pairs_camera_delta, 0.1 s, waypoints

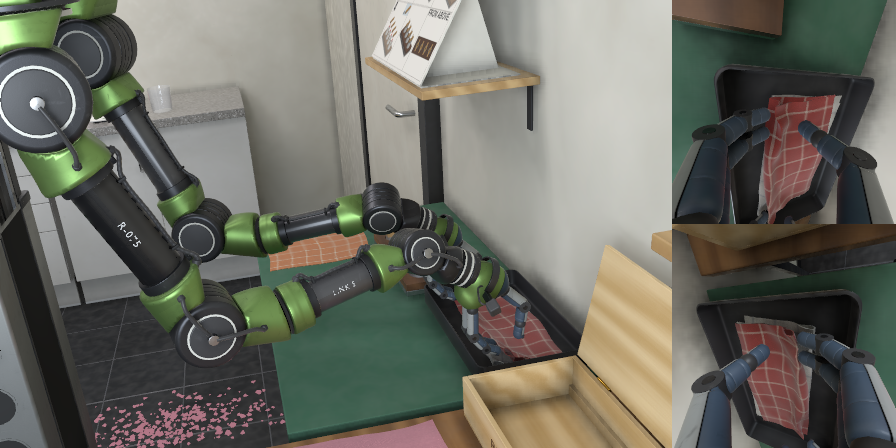R 285 192 1181, 43 81 39, -89 46 2, 30, tips 0 -25 146, 12 23 146, -12 23 146. L 244 121 1370, 43 82 38, 88 -47 -1, 30, tips 0 24 145, 12 -23 147, -12 -23 146. Base. Camera 695, -10 -92 -37

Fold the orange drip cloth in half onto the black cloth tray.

R: position x=-14 y=-20 z=-9 rotation rx=-0.3 ry=-1.1 rz=+2.9 grip=-1 thumb thumb_x=+0 thumb_y=+0 thumb_z=+0 index index_x=+0 index_y=+0 index_z=+0 middle middle_x=+0 middle_y=+0 middle_z=+0 | L: position x=-9 y=-21 z=-8 rotation rx=-0.5 ry=-0.6 rz=+1.7 grip=+1 thumb thumb_x=+0 thumb_y=+1 thumb_z=+0 index index_x=+0 index_y=+0 index_z=+0 middle middle_x=+0 middle_y=+0 middle_z=+0 | base forward=+0 left=+0 turn_left=+0.0
